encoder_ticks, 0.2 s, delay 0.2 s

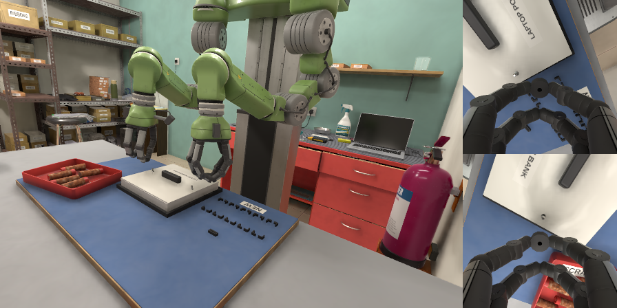R joints -17 -27 79 61 116 146 105, 452 -110 90, 5 -8 -100, 86 52 0, 17, tips 19 -16 146, 18 17 146, -18 5 142, -18 -6 142. L joints -15 -38 84 67 54 -147 40, 417 132 90, 4 8 -100, -85 53 1, 17, tips 19 16 146, 18 -17 146, -18 -5 142, -18 5 142. Torso joints 691. Base. Camera 837 487 314, -78 -55 -28, -59 80 9
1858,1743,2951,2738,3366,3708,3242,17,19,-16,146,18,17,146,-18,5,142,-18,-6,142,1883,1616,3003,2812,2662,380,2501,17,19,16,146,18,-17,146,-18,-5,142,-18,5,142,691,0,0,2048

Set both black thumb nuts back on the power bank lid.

1844,1756,2953,2720,3407,3668,3108,3,19,0,139,18,-6,136,-18,-6,137,-18,6,137,1876,1763,2921,2760,2659,394,2309,3,19,-2,138,18,7,135,-18,7,135,-18,-7,135,692,0,0,2048
